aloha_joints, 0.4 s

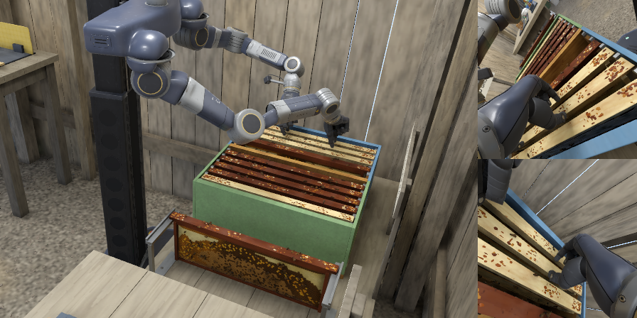R joints -13 64 -44 36 58 -54 -48, 630 147 198, 22 0 -98, 24 97 6, 12, tips 15 28 124, 15 66 126, 6 44 74, -10 40 66, -21 39 60. L joints 62 73 -96 88 112 -66 -91, 454 189 197, 19 -10 -98, 24 97 -6, 13, tips 15 -27 124, 15 -66 125, 6 -43 75, -10 -40 66, -21 -39 59. Torso joints 553. Base. Camera 477 -1337 983, -11 85 -52, 99 16 6
[1.081, 1.266, -1.683, 1.532, 1.959, -1.149, -1.583, 0.13, 0.015, -0.027, 0.124, 0.015, -0.066, 0.125, 0.006, -0.043, 0.075, -0.010, -0.040, 0.066, -0.021, -0.039, 0.059, -0.235, 1.121, -0.764, 0.635, 1.011, -0.946, -0.842, 0.12, 0.015, 0.028, 0.124, 0.015, 0.066, 0.126, 0.006, 0.044, 0.074, -0.010, 0.040, 0.066, -0.021, 0.039, 0.060, 0.553, 0.000, 0.000, 0.000]

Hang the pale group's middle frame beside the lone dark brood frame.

[1.073, 1.228, -1.722, 1.492, 1.944, -1.119, -1.628, 0.13, 0.015, -0.027, 0.125, 0.015, -0.067, 0.125, 0.006, -0.043, 0.075, -0.010, -0.040, 0.066, -0.021, -0.039, 0.060, -0.255, 1.098, -0.753, 0.580, 1.022, -0.895, -0.891, 0.13, 0.015, 0.028, 0.124, 0.015, 0.066, 0.126, 0.006, 0.044, 0.075, -0.010, 0.040, 0.066, -0.021, 0.039, 0.060, 0.553, 0.000, 0.000, 0.000]
